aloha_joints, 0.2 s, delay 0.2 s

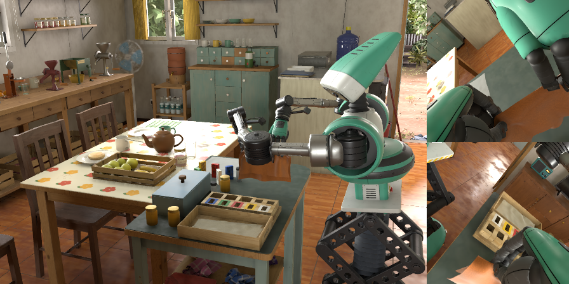R joints 82 76 -68 127 116 -70 -45, 357 -161 994, 1 0 -100, -4 100 -1, 0, tips 14 54 119, 19 60 126, 4 60 123, -13 56 121, -28 58 109. L joints 92 8 -80 72 99 -64 -29, 501 -147 982, -1 0 -100, -3 100 0, 0, tips 20 -48 119, 21 -61 125, 5 -45 125, -13 -48 122, -28 -86 110. Torso joints 241. Base. Camera -78 1595 1594, 38 -88 -29, -92 -39 -2
[1.609, 0.139, -1.390, 1.250, 1.732, -1.125, -0.498, 0.00, 0.020, -0.048, 0.119, 0.021, -0.061, 0.125, 0.005, -0.045, 0.125, -0.013, -0.048, 0.122, -0.028, -0.086, 0.110, 1.437, 1.320, -1.195, 2.211, 2.025, -1.227, -0.781, 0.00, 0.014, 0.054, 0.119, 0.019, 0.060, 0.126, 0.004, 0.060, 0.123, -0.013, 0.056, 0.121, -0.028, 0.058, 0.109, 0.241, 0.000, 0.000, 0.000]

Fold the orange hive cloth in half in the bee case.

[1.609, 0.140, -1.389, 1.250, 1.732, -1.125, -0.498, 0.00, 0.020, -0.067, 0.109, 0.020, -0.042, 0.118, 0.005, -0.037, 0.120, -0.013, -0.048, 0.122, -0.028, -0.086, 0.110, 1.437, 1.319, -1.195, 2.212, 2.024, -1.227, -0.780, 0.00, 0.019, 0.072, 0.108, 0.020, 0.038, 0.117, 0.005, 0.056, 0.121, -0.013, 0.056, 0.121, -0.027, 0.058, 0.109, 0.241, 0.000, 0.000, 0.000]
